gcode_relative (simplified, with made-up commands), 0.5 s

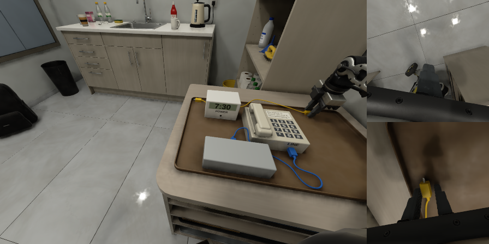R 421 -682 23, 19 -12 -98, -86 46 -22, 26. L 417 355 154, 0 0 -100, 53 -85 0, 0. Base. Camera 120 -25 386, 72 -22 -66, -30 -95 0

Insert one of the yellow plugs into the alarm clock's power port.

T1 G91 G1 X1.7 Y-0.4 Z-2.1 A-7.4 B14.9 C-2.1 S25.6
T2 G91 G1 X0.0 Y0.0 Z0.0 A0.0 B0.0 C0.0 S0.3
